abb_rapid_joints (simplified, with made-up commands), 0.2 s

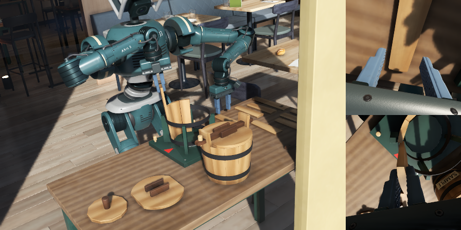R joints 98 39 -76 125 104 -97 -64, 338 -100 264, 4 8 -100, 48 87 9, 11. L joints 70 65 -92 133 70 -82 70, 310 231 57, 0 0 -100, 0 -100 0, 52. Torso joints 351. Base. Camera 1504 -810 756, -77 49 -41, 58 81 -11
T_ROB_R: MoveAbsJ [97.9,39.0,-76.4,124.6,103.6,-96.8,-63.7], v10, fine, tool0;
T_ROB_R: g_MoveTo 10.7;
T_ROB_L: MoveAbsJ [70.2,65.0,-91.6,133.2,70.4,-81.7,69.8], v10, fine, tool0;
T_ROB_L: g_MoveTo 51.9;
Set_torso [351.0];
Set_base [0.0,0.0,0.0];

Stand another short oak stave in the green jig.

T_ROB_R: MoveAbsJ [94.0,39.1,-81.8,126.6,96.6,-91.9,-63.3], v300, fine, tool0;
T_ROB_R: g_MoveTo 0.0;
T_ROB_L: MoveAbsJ [68.2,64.3,-92.9,131.8,67.7,-79.9,69.8], v100, fine, tool0;
Set_base [-0.1,0.1,0.0];
